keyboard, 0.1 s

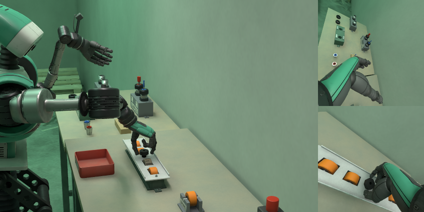R -52 727 1757, 0 100 1, 98 0 18, 27, tips 15 18 124, 16 75 125, 6 43 74, -10 40 66, -21 39 60. L -212 420 2113, 94 34 -4, 12 -43 -89, 96, tips 15 12 123, 21 -106 124, 4 -106 125, -13 -107 122, -28 -104 102. Base. Camera 796, 0 30 96, 100 -1 0

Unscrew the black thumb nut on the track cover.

R> e12
